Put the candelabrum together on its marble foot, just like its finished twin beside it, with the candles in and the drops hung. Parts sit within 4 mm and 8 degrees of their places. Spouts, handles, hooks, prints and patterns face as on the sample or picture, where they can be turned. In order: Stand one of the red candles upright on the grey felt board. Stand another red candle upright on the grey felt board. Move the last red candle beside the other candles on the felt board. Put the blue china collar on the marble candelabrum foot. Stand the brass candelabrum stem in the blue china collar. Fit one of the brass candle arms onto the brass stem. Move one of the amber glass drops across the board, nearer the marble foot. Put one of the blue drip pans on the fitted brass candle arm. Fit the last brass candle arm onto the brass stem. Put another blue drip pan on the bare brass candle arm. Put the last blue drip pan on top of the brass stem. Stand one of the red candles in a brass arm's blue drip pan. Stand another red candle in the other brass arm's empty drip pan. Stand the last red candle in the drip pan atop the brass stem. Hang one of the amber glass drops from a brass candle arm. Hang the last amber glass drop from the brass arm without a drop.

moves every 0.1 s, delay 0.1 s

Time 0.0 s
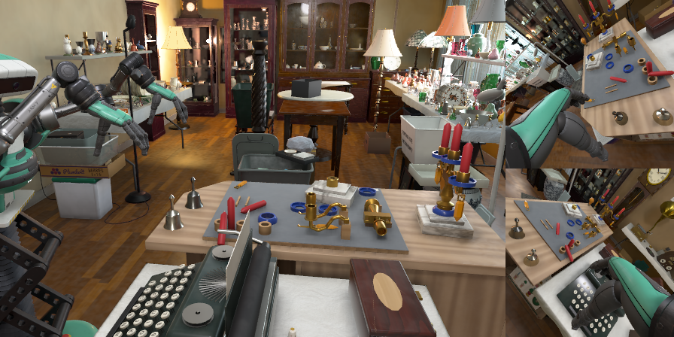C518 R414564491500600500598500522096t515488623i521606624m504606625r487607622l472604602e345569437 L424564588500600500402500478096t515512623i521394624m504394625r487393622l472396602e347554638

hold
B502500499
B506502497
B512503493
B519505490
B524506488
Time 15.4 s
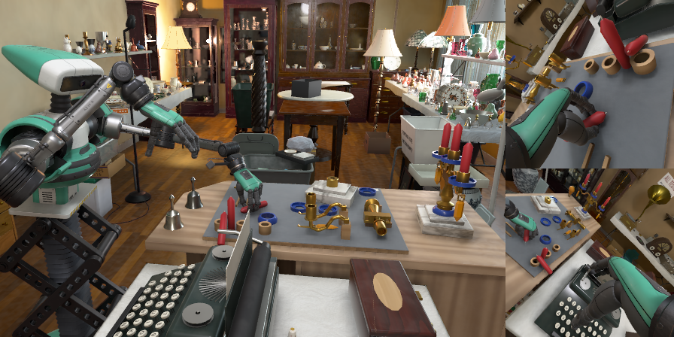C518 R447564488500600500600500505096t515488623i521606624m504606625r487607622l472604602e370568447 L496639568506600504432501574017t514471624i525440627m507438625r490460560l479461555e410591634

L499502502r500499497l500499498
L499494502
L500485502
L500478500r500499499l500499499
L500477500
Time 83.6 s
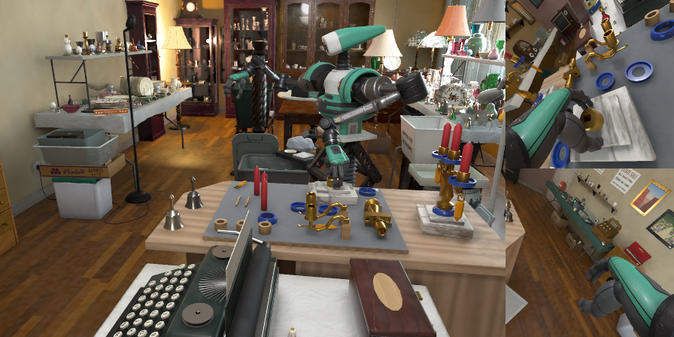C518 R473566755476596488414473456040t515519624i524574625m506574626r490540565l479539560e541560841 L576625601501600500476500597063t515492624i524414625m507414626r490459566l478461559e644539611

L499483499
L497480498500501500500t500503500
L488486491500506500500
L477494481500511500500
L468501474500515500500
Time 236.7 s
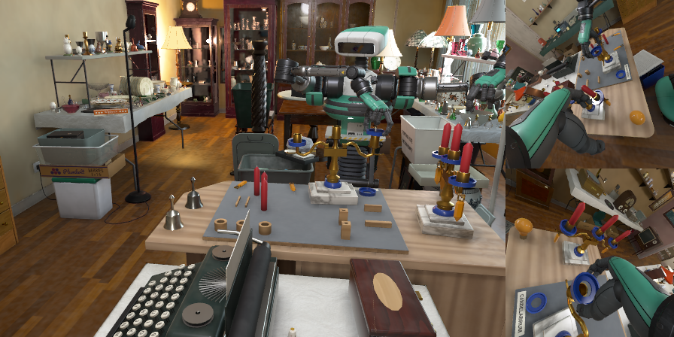C518 R610575598496600497568501426061t515511624i524586625m506587625r490543556l478542551e534530673 L703553600504600501595496532076t515499624i524408625m506407625r490460566l479461559e743544674

R500504501
R500505500
R499505500
R499505500
R500505500
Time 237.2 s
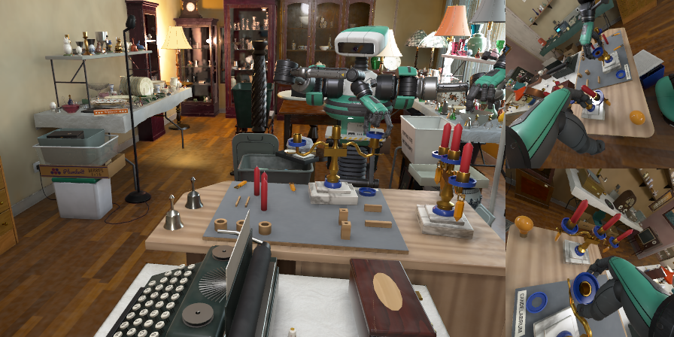C518 R610577598495600497567501426061t515511624i524586625m506587625r490543556l478542551e533531673 L703553600503600501595496532076t515499624i524408625m506407625r490460566l479461559e743544674

R500505501
R500505501
R500504500
R500504500i497485499m501498500
R500505500
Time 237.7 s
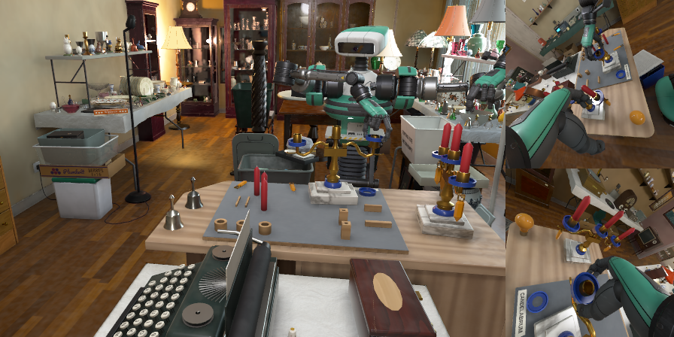C518 R610580598495600497567501426061t515511624i524586625m506587625r490543556l478542551e533532673 L703553600503600501595496532076t515499624i524408625m506407625r490460566l479461559e743544674

R499505500
R499505500
R500505500
R500505501
R500504501e502498499
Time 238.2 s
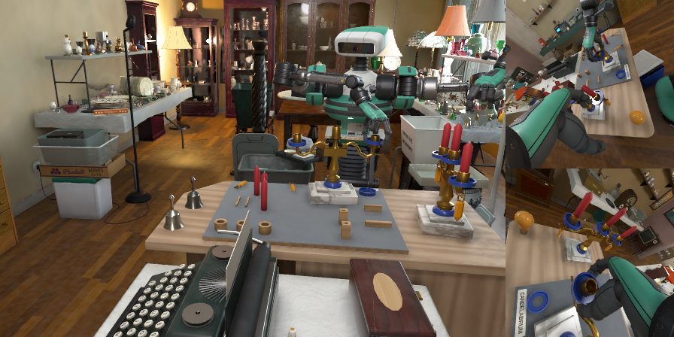C518 R610583598495600497567501426061t515511624i523586625m507587625r490543556l478542551e533534673 L703553600503600501595496532076t515499624i524408625m506407625r490460566l479461559e743544674

R500504500
R500504500
R499505500
R499505500
hold
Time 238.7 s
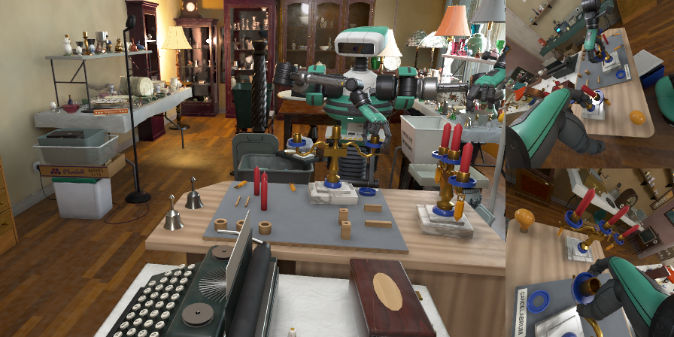C518 R610586598495600497567501426061t515511624i523586625m507587625r490543556l478542551e533534673 L703553600503600501595496532076t515499624i524408625m506407625r490460566l479461559e743545674

R500499500
R499499500
hold
hold
hold
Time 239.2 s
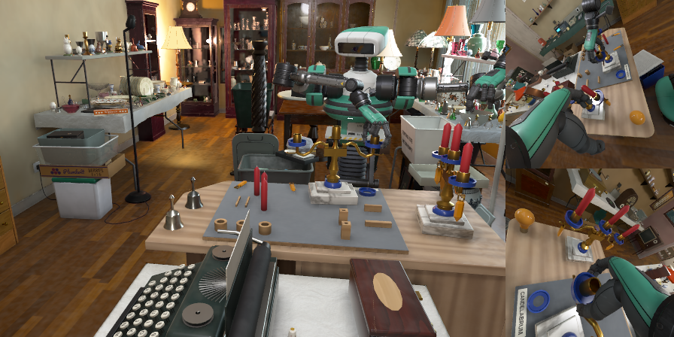C518 R610586598495600497567501426061t516511624i523586625m507587625r490543556l478542551e533534673 L703553600504600501595496532076t515499624i524408625m506407625r490460566l479461559e743545674

Rt501517498i500485499m500498500
Rt500512499i500489500m500499500
Rt500503500i500497500
Rt501499500i499501500m500501500
Rt501499500i499501500m500501500
Rt501499500i499502500m500502500
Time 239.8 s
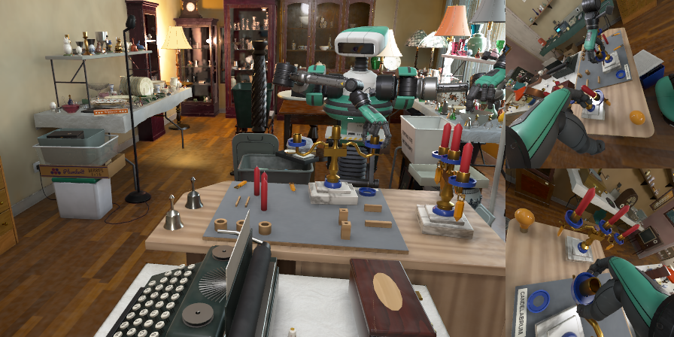C518 R610586598495600497567501426063t515509624i523587625m507587625r490543556l478542551e533534673 L703553600503600501595496532076t515499624i524408625m506407625r490460566l479461559e743545674

Rt500498500i499502500m500503500
Rt500492500i500506500m500506500r500499502l500499501
Rt500493500i501505500m500504500l500498504
Ri501502500m500501500r500498506l501497504
Rr500499504l501499505
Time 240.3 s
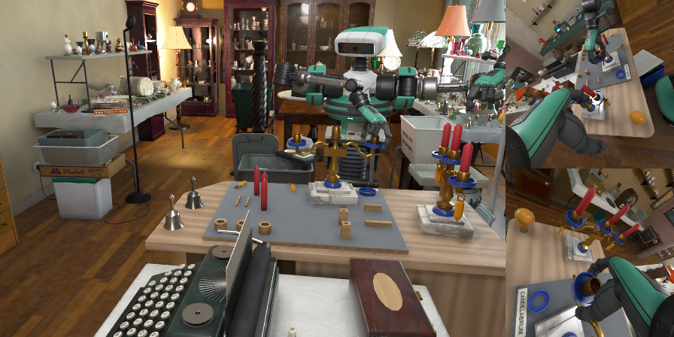C518 R610586598495600497567501426075t515503624i523593625m507593625r490542558l478541552e532534673 L703553600503600501595496532076t515499624i524408625m506407625r490460566l479461559e743545674

Rl501500503
Rm499500500r500500502l500500502
Rl500500502
Rr500500502
Rr500500502l500500502
R500497500t500496500i500503500m500503500r500500502
R500490500
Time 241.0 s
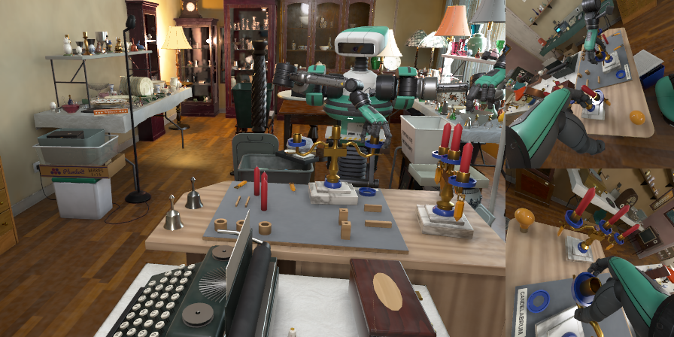C518 R610586598495600497567501426076t515501624i523593625m506592625r490541564l478539559e532534673 L703553600503600501595496532076t515499624i524408625m506407625r490460566l479461559e743545674

R501482500m500503500r500499501
R501479501
R501478502
R499478505
R496480512501501500500
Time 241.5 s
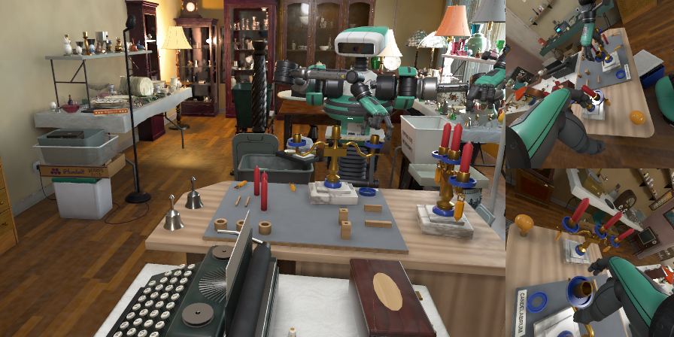C518 R610577598495600497567501426084t515497624i523596625m506596625r490540566l478539560e533531673 L703553600503600501595496532076t515499624i524408625m506407625r490460566l479461559e743545674

R490485527501502500500e482487518
R484489541500503500500
R481491548500503500500
R481494549500503500500
R482502548501505500500
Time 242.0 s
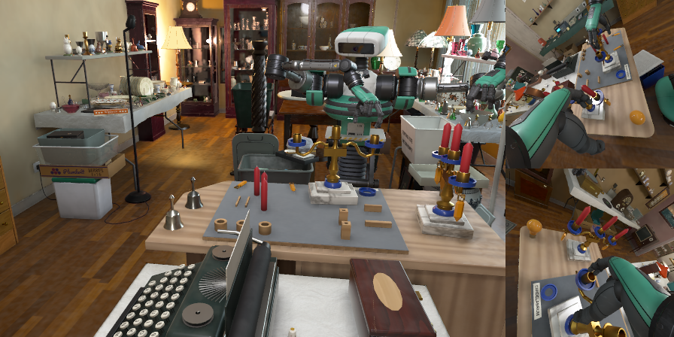C518 R604570615495600497565501424084t515497624i523596625m506596625r490540566l478539560e522526684 L703553600503600501595496532076t515499624i524408625m506407625r490460566l479461559e743545674

R484512545501507500500e476502530
R487528535501508499500e481506524
R491541524501510499500
R495548513501510499500
R499551505501510499500
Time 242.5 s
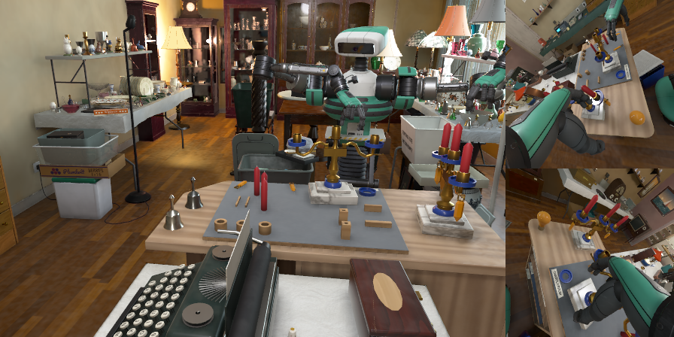C518 R596580636496600497553500415084t515497624i523596625m506596625r490540566l478539560e510529698 L703553600503600501595496532076t515499624i524408625m506407625r490460566l479461559e743545674

R500552501501510499500e502516488
R502552499500511500500e507517482
R505550495500512500500e510521477
R508547488500513499500e516523473 Le500499501
R514541478500515498500e524522468
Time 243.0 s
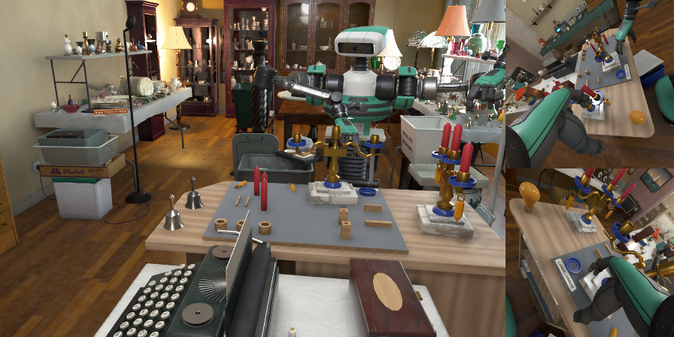C518 R597609636497600500535501406084t515497624i523596625m506596625r490540566l478539560e513539690 L703553600504600501595496532076t515499624i524408625m506407625r490460566l479461559e743544674

R520533469500517499500e532521464
R524520462499517499500e538516465
R526512460499516499500e538513470
R522512466500513499500e536513476
R517513474499510499500
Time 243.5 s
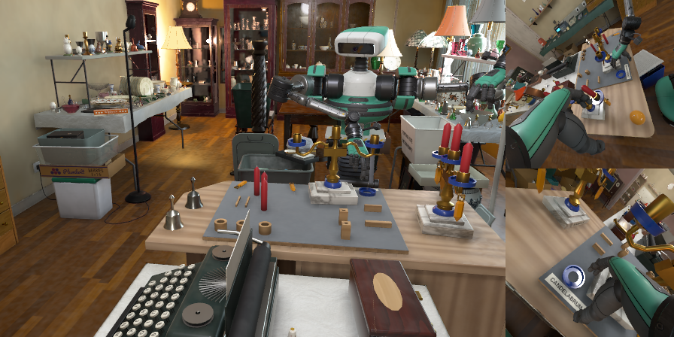C518 R607625619499600501506501400084t515497624i523596625m506596625r490540566l478539560e530549672 L703554600504600501595496532076t515499624i524408625m506407625r490460566l479461559e743544674

R509515486499506500500
R503514495
R500508498
hold
hold
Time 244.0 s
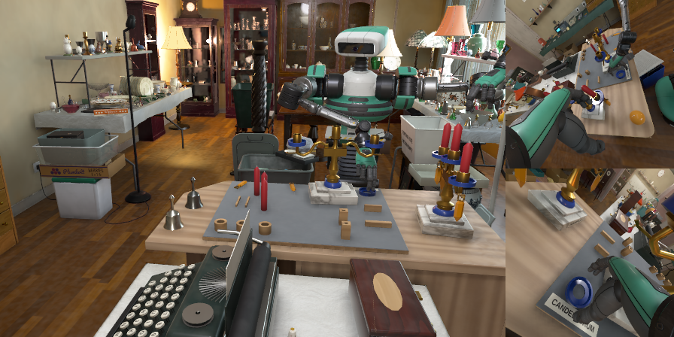C518 R612632611500600501496500400084t515497624i523596625m506596625r490540566l478539560e539555667 L703553600504600501595496532076t515499624i524408625m506407625r490460566l479461559e743544674

hold
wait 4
R499503500
R499507500
R499509501
R500509501
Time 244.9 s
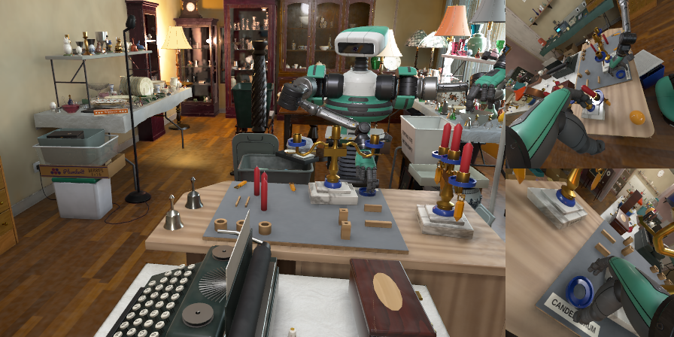C518 R612634611500600500496500400084t515497624i523596625m506596625r490540566l478539560e539555667 L703553600503600501595496532076t515499624i524408625m506407625r490460566l479461559e743544674

R500510500
R500510500
R500509500
R500508500e502502499
Re502500499
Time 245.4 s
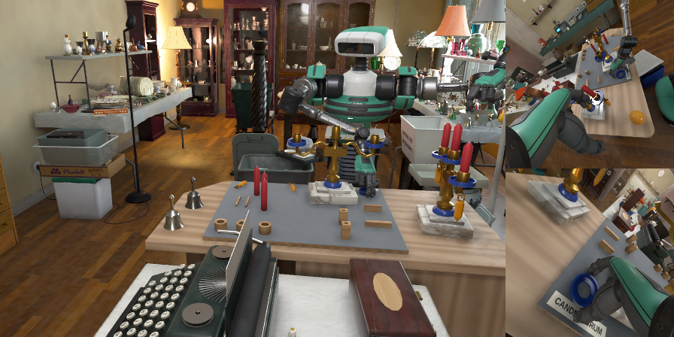C518 R612639611500600500496500400084t515497624i523596625m506596625r490540566l478539560e540559667 L703553600503600501595496532076t515499624i524408625m506407625r490460566l479461559e743544674

R500502501
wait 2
Rt500503500i500497500m501497501
Rt500505500i500495500m500494501
Rt500505500i500495500
Rt500505500i500495500m500495500
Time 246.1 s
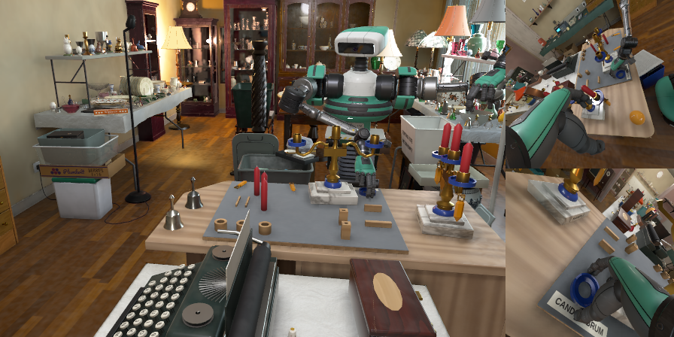C518 R612639611499600499496499400079t515500624i523593625m506595625r490540566l478539560e540558667 L703553600503600501595496532076t515499624i524408625m506407625r490460566l479461559e743544674

Rt500505500i500495500m500495500
Rt500505500i500495500
Ri500495500m500499500
Rt500505500i500495500
Ri500495500
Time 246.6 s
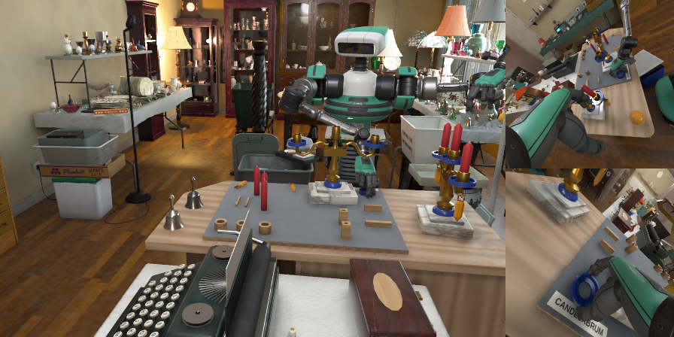C518 R612639611499600499496499400070t515505624i523585625m506594625r490540566l478539560e540558667 L703553600503600501595496532076t515499624i524408625m506407625r490460566l479461559e743544674

Rt500503500i500499500m500498500
Rt500508500i500496500m500495500r500501499l501500498
Rt500515500i500493500m500492500r500500497
Rt501516499i500491499m500492500l501500497
Rt501517499i500489499m500493500r500500497
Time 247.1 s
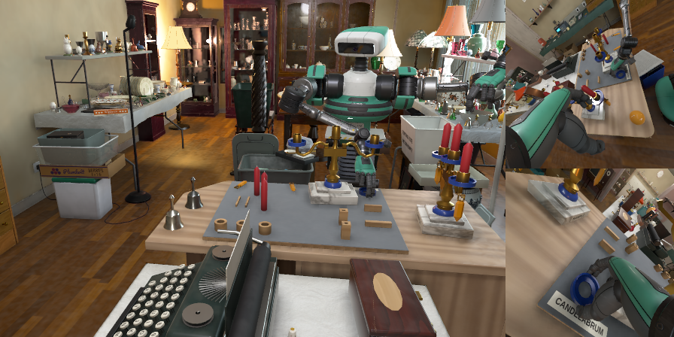C518 R612639611500600500496500400064t515508625i524585625m506590625r490540564l479539558e540558667 L703553600503600501595496532076t515499624i524408625m506407625r490460566l479461559e743544674

Rt501517498i499487499r500500497l501500497
Rr500500497
Ri498486499r500500497l500500498
R499500501t502516499r500500497l500500498
R499493501
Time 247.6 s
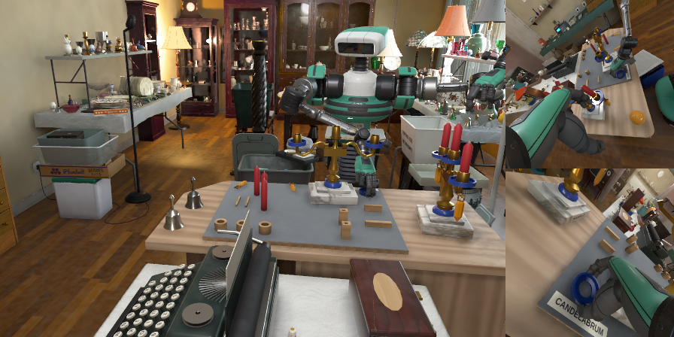C518 R612639611499600500496500400062t514510624i524585625m506587625r491540559l479539554e540558667 L703553600503600501595496532076t515499624i524408625m506407625r490460566l479461559e743544674

R500484501t503516499r499501498l500501498
R499476502
R498472506e492483503
R497465515m500499500r500502499l500501499e487478506
R494458522e484476509
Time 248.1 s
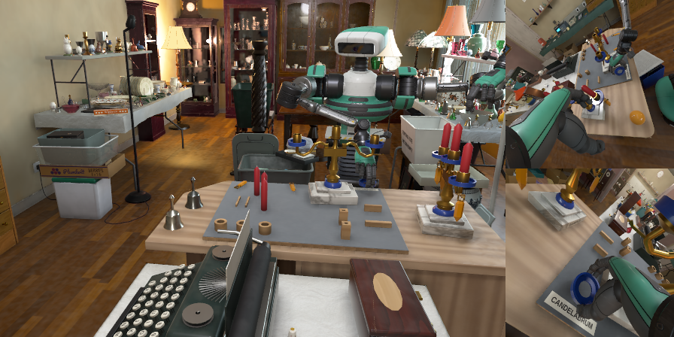C518 R611628613500600500496500400061t515510624i524585625m506586625r490541557l479540552e538554668 L703553600503600501595496532076t515499624i524408625m506407625r490460566l479461559e743544674

R493455526e484474511
R493453527
R493453527
R493453528
R493453527e488474516
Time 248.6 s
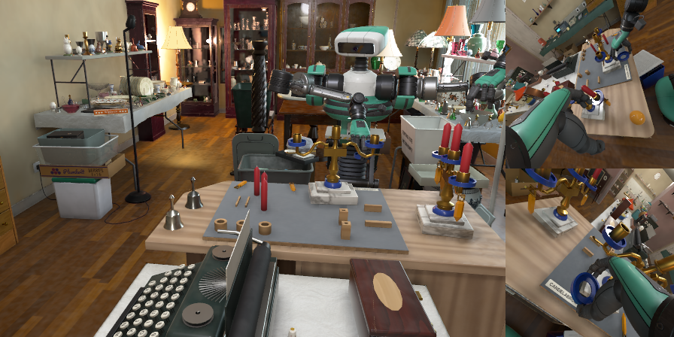C518 R608603628500600500496500400061t515510624i524585625m506586625r490542556l478541551e528541674 L703553600503600501595496532076t515499624i524408625m506407625r490460566l479461559e743544674

R494453527500500501500
R494452527
R493452527
R492453527
R491455521501500501500
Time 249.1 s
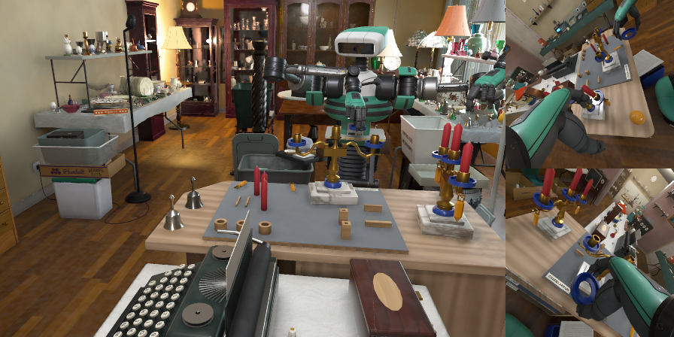C518 R604578643500600499496499400061t515510624i524585625m506586625r490542556l478541551e522528683 L703553600503600501595496532076t515499624i524408625m506407625r490460566l479461559e743544674

R484467497e491490516
R477481471t503517499r500501499l500501500
R473490456
R472494452
R472496452
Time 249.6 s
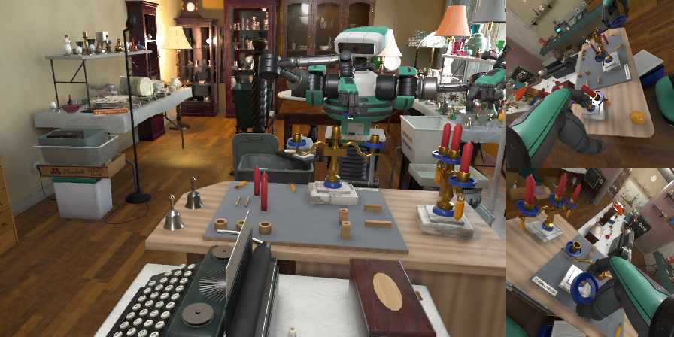C518 R593565633499600500496500400061t516510625i524585625m506586625r490543556l478542551e517526690 L703553600503600501595496532076t515499624i524408625m506407625r490460566l479461559e743544674

R473496453e500506497
R474495454500501501500e503502495
R474495455e505502493
R477498459e505504492
R481501466e504505493
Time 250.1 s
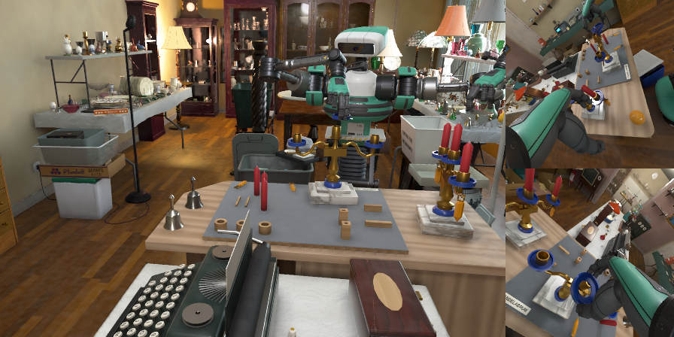C518 R579562608498600501496501400061t516510625i524585625m506586625r490543556l478542551e517529688 L703554600504600501595496532076t515499624i524408625m506407625r490460566l479461559e743544674

R488507478e502504496
R494512489e500505498
R498508497499500500500e499505499
hold
hold
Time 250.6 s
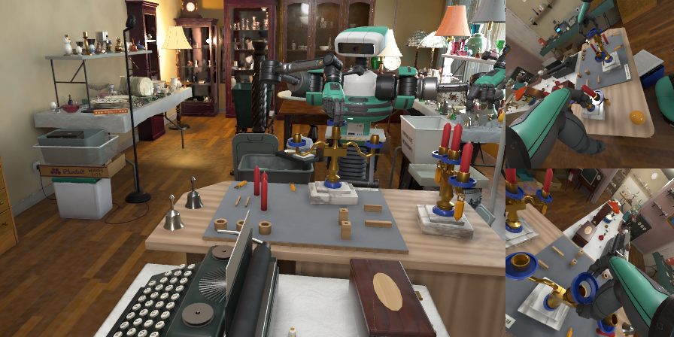C518 R574566600498600500496500400061t516510625i524585625m506586625r490543556l478542551e518532686 L703553600503600501595496532076t515499624i524408625m506407625r490460566l479461559e743544674

hold
R500500500
R501501501499500500500
R501503503
R501504504499500500500
R501504503
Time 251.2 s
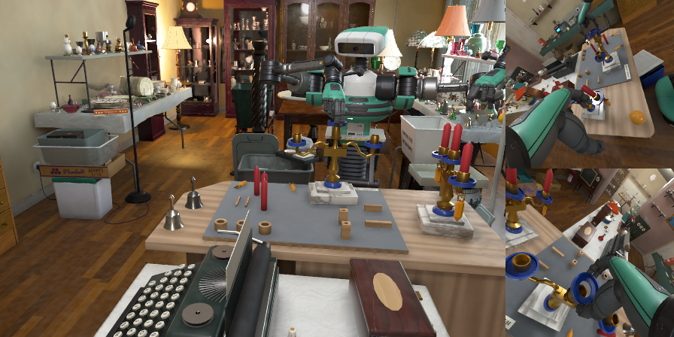C518 R574567600498600499496499400061t516510625i524585625m506586625r490543556l478542551e518532686 L703553600503600501595496532076t515499624i524408625m506407625r490460566l479461559e743544674

R500504502
R500505501
R500505500
R500505500
R500504500
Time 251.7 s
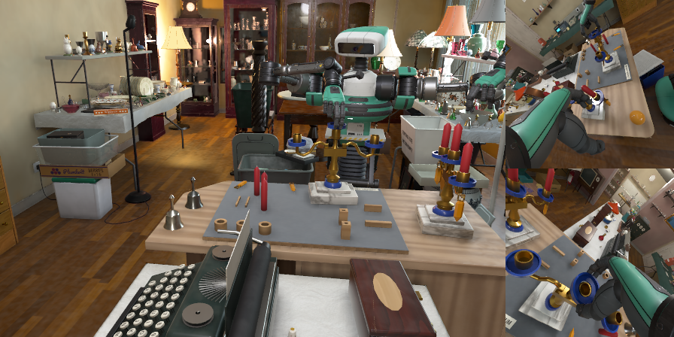C518 R574570601498600499496499400061t516510625i524585625m506586625r490543556l478542551e517533686 L703553600503600501595496532076t515499624i524408625m506407625r490460566l479461559e743544674

R500504500
R500505500
R500505500
R500505501
R500505501
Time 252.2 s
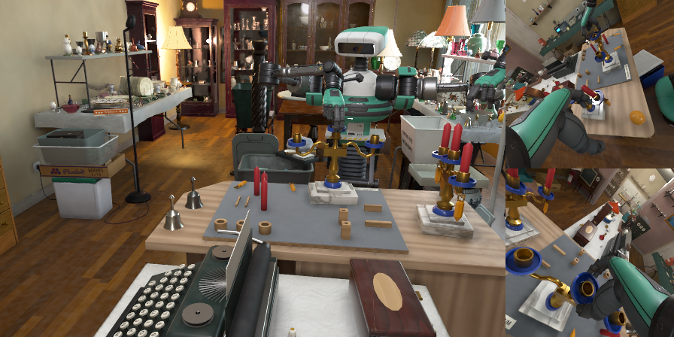C518 R574572601498600499496499400061t516510625i524585625m506586625r490543556l478542551e517535686 L703553600503600501595496532076t515499624i524408625m506407625r490460566l479461559e743544674

R500505500
R500505500
R500505500
R500505500
R500504500
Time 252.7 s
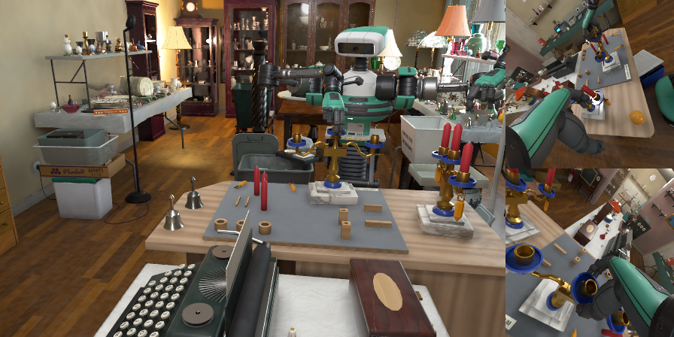C518 R574575601498600499496499400061t516510625i524585625m506586625r490543556l478542551e516536686 L703553600503600501595496532076t515499624i524408625m506407625r490460566l479461559e743544674

R500504500
R500505500t501517498m501499500
R500505500
R500505500
R500504500
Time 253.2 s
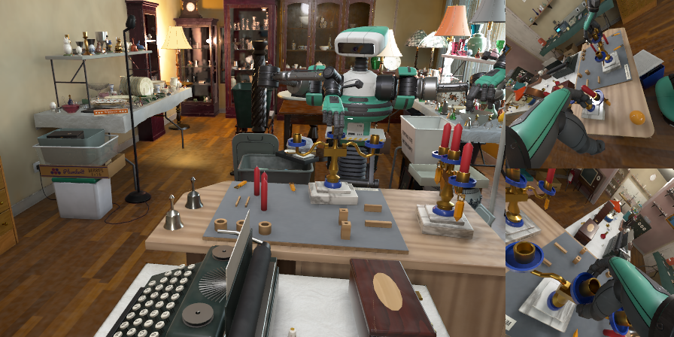C518 R574578601498600499496499400061t515510624i524585625m507586625r490543556l478542551e516537686 L703553600503600501595496532076t515499624i524408625m506407625r490460566l479461559e743544674

R500500500
hold
R500500500
hold
hold
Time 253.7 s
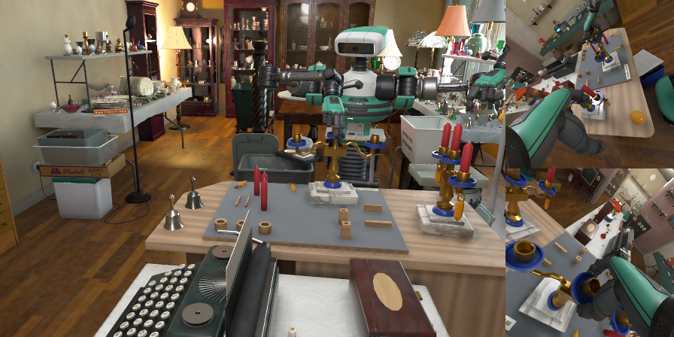C518 R574578601498600499496499400061t515510624i524585625m507586625r490543556l478542551e516537686 L703553600503600501595496532076t515499624i524408625m506407625r490460566l479461559e743544674

hold
Rt503515499i498487499
Rt501507500i499494500m500499500
Rt500499500i501500500m500501500
Ri500501500
Rt500499500i500502500m500502500
Rt500498500i500502500m500503500
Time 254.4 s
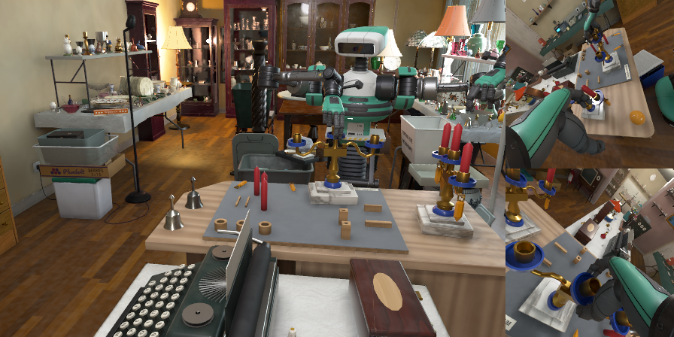C518 R574578601498600499496499400064t515508624i524587625m507587625r490543556l478542551e516537686 L703553600503600501595496532076t515499624i524408625m506407625r490460566l479461559e743544674

Rt500496500i500504500m500504500
Rt500493500i500505500m500505500r500498504l501498502
Rt500495500m500503500l500499503
Ri500501500r500498507l500498506
Rl500499504
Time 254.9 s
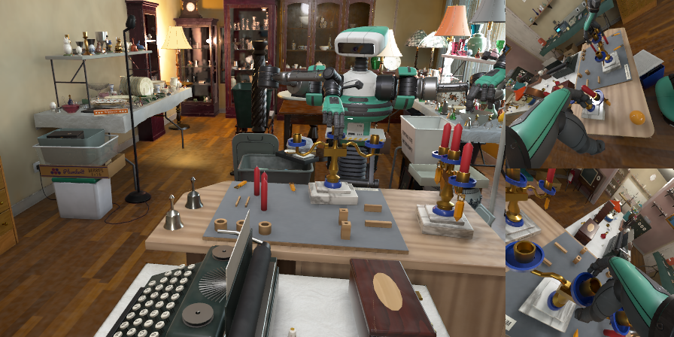C518 R574578601498600499496499400076t515502624i524593625m507593625r490541559l478541553e516537686 L703553600503600501595496532076t515499624i524408625m506407625r490460566l479461559e743544674

Rm499500500r500500504
Rr500500502l501500502
Rr500500502
Rr500500502l500500502
Rt500501500i500498500m500499500l500500502
R500493500t500507500i500492500m500493500
R500484500t500512500i500487500m500488500
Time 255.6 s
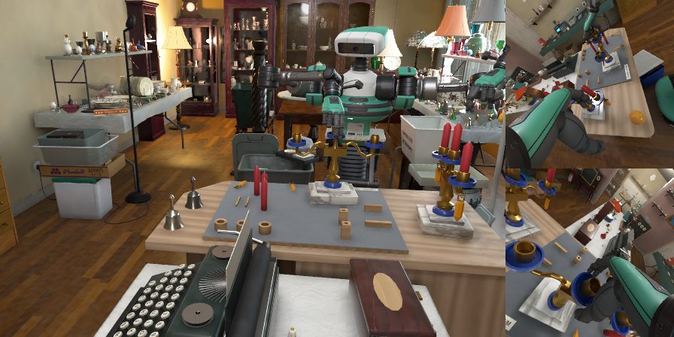C518 R574578601498600499496499400076t515501624i524592625m506592625r490540566l478539559e516537686 L703553600503600501595496532076t515499624i524408625m506407625r490460566l479461559e743544674

R500478500t500512500i500487500m500488500
R500477500t500511500i500495500m500490500
R496480496500501500500t500503500i500496500m500495500
R489485490500503500500t500502500m500497500
R479495480500505500500i500498500
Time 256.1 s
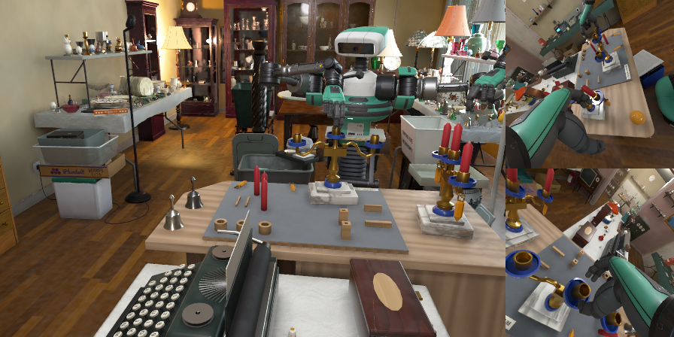C518 R574568600498600499495499400046t515516624i524578625m506577625r490540566l479539560e517534686 L703553600503600501595496532076t515499624i524408625m506407625r490460566l479461559e743544674

R469505470500508500500t500499500e505502494
R462514467500509500500t500502500i500499500e504505494
R458519469500510500500t500507499i500496499m500497499r500500498l500500498e502508496
R456522474499510500500t500501500i499500500m501500500r499500500l501500500
R455526480499510500500t500499500i500501500
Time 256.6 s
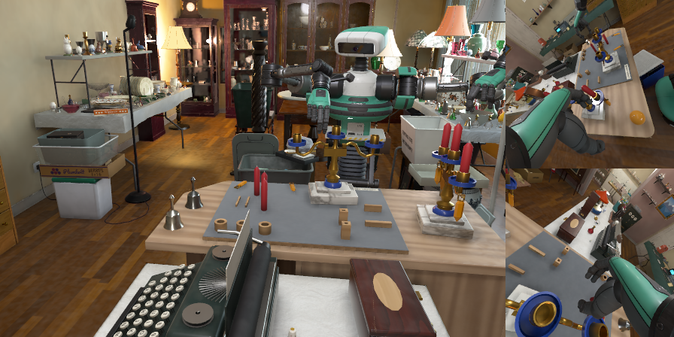C518 R557571586499600500481500402041t515519624i524575625m506575625r490540566l479539559e519536683 L703553600503600501595496532076t515499624i524408625m506407625r490460566l479461559e743544674

R454527484500511500500m500501501r500500501l500500501
R454529487500510500500
R455530488499510500500
R455530489499510500500e500511498
R455529489500510500500e504510495
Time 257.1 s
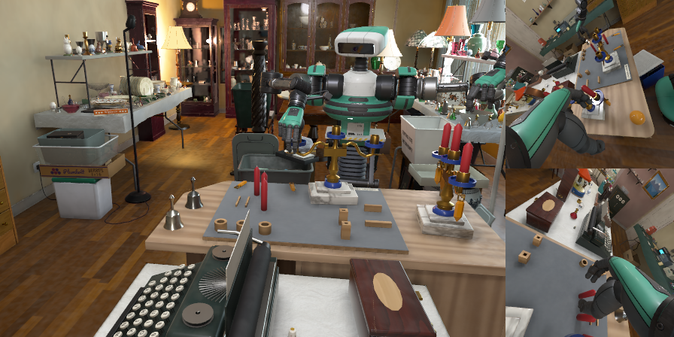C518 R532587577500600500462500407043t515518624i524576625m506575626r490540566l478539560e519543682 L703553600503600501595496532076t515499624i524408625m506407625r490460566l479461559e743544674

R456528489500509500500e507512492
R462528491499508500500
R470528493499507500500
R481525495
R492520497500502500500
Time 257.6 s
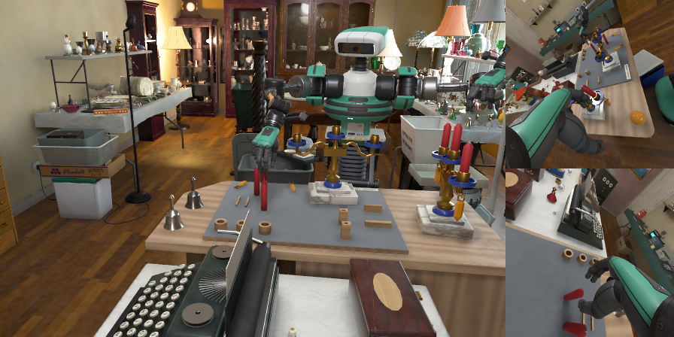C518 R510603572500600500448500415043t515518624i524576625m506575626r490540566l478539560e522550678 L703553600504600501595496532076t515499624i524408625m506407625r490460566l479461559e743544674

R498513500
hold
hold
R499507501499500501500
R498515502
